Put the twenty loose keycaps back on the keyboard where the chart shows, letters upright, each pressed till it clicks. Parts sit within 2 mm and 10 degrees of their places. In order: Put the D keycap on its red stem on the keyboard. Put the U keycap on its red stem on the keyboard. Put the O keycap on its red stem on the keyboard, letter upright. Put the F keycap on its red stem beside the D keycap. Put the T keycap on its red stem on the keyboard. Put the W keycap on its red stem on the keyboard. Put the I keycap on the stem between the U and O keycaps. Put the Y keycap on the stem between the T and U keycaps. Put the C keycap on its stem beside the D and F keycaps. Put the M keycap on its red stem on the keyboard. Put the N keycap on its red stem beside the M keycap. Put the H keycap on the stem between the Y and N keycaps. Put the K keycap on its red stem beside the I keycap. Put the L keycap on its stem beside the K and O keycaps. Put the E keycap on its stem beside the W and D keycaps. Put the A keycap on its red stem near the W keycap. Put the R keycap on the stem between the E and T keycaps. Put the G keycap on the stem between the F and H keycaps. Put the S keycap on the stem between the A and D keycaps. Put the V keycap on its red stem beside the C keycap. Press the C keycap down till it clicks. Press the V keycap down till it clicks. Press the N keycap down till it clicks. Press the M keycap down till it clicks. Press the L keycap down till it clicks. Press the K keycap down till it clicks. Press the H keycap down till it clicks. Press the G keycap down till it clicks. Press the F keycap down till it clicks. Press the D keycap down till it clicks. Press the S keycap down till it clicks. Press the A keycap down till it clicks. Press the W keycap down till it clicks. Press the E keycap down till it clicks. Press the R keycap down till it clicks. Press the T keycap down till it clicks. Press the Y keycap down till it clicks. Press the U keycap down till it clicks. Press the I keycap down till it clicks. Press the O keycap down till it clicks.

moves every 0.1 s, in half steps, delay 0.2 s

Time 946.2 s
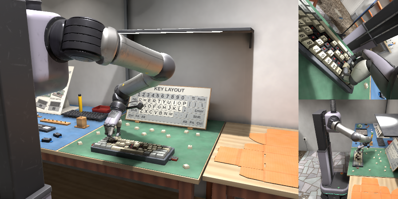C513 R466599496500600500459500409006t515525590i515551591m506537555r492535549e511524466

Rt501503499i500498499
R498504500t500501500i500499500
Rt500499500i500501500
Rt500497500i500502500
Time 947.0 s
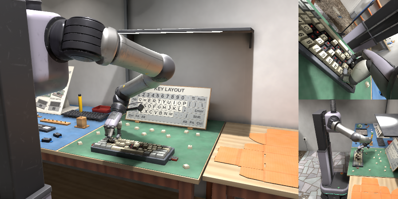C513 R466600496500600500457500410010t515522590i515553592m506537555r492535549e511525465

Ri499501500m500500505r500499505
Rm500500504
Rr500500502
hold
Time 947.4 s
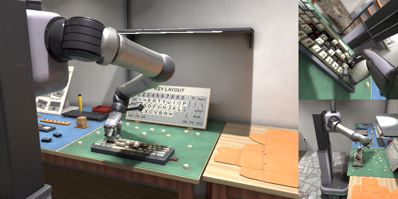C513 R466600496500600500457500410010t515523590i515555591m506536560r492534554e511525465

Rr500500501
R498498500
R498490500
R501484504502494500500t500498500i500502500
R508482512500480500500
R520486528500456500500
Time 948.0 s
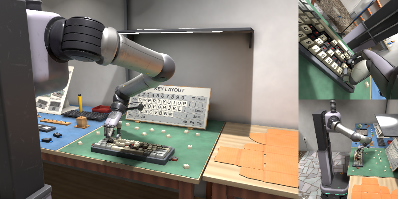C513 R466599496500600500458500409010t515523590i514556592m506536562r492534555e511524465

R531490544500430500500
R543494558500408500500
R551496569500390500500e451482551
R557500574500380498500e452482547
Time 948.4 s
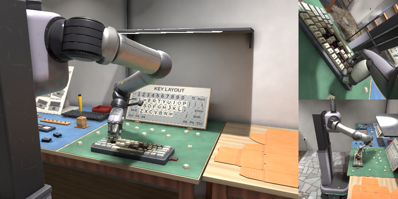C513 R471596503500600500490500400013t515521590i514557592m506536562r492534555e507522471

R558500577500376498500
R560504577500374498500
R560508579500372498500
R560514579500370498500
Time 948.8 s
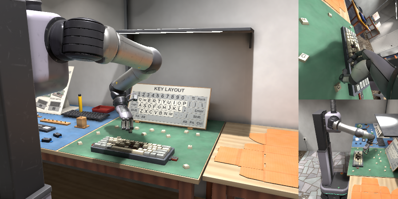C513 R481596515499600500556500417013t515521590i514557592m506536562r492534555e499518478

R560518579502370498500
R562516577502372500500
R562512577500372500500
R559506575500376500500
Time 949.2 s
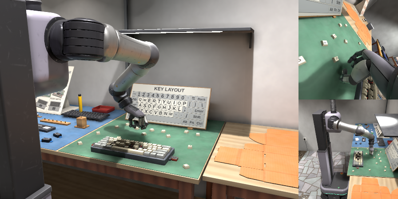C513 R489598526500600500595500467013t515521590i514557592m506536562r492534556e498515480

R553502570502382500500
R545502558502400500500
R535504544502422500500e531488475
R521506530502448500500e521500481
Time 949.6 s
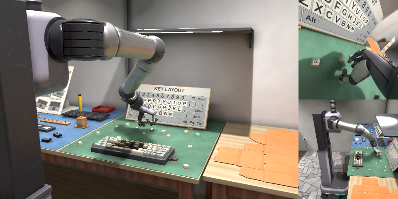C513 R499599539500600499594500535013t515521590i514557592m506536562r492534556e503510477

R510508516502472500500e512502488
R503508507
hold
R498504500
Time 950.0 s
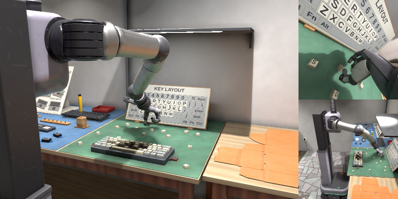C513 R503600544500600500579500561013t515521590i514557592m506536562r492534556e507509474

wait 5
R498500498
hold
hold
hold
R498510500
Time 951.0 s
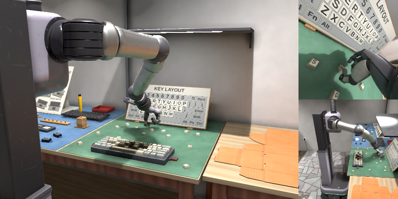C513 R503600544500600500579500561013t515521590i514557592m506536562r492534556e507510474

R500520500
R498530500
R498530500
R498528500
R500520500t500504500i500496500
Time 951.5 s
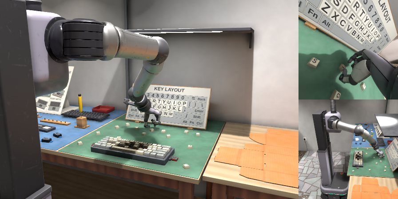C513 R504603544500600500579500561013t515521590i514557592m506536562r492534556e506511475

R500514498t500505500i500495500
hold
Rt500503500i501495500
Ri501495500
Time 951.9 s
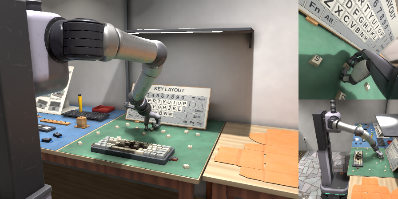C513 R504607544500600500579500561009t515524591i515554592m506536562r492534556e505514475

Rt500497500i500499500
Rt500500498i500498498m500500499r500500499
Rt500501498i500498498m500500497r500500497
Rt500503499i500497499
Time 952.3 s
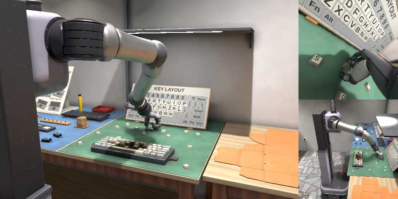C513 R504607544500600500579500561007t515524591i515551592m506536562r492534555e505514475

Rm500500497
Rm500500497r500500498
Rr500500498
Rm500500498
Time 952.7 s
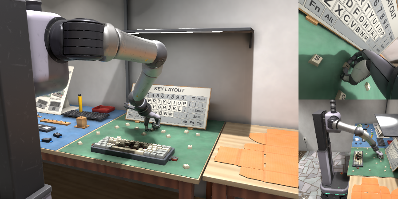C513 R504607544500600500579500561006t515525590i515551592m506537559r492534553e505514475

hold
Ri501496498r500501499
R498498500
R498492500
R495482491500504500500
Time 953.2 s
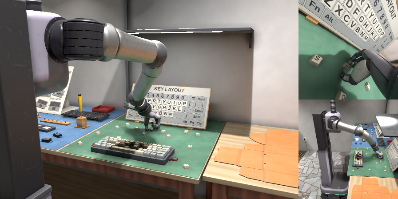C513 R504607544500600500579500561006t515525590i515551592m506537556r492534550e505514475

R494468477500510500500
R489464454500522500500
R486466429500536500500
R482474404500550500500
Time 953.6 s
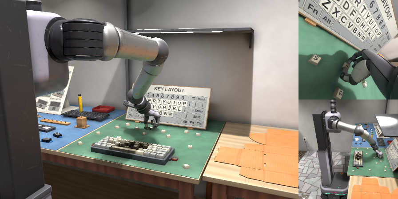C513 R503602541500600500582500557006t515525590i515551592m506537556r492535550e507510474

R479480385500560500500e529486472
R477480372498566500500e532492467
R476480366498568500500
R474482366498570500500
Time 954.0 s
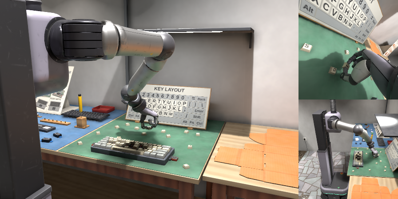C513 R500598523499600501596500529006t515525590i515551592m506537556r492535550e512507469

R474490366498570498500
R475496370498568498500
R478500379498564500500
R481504395498554500500e520522467
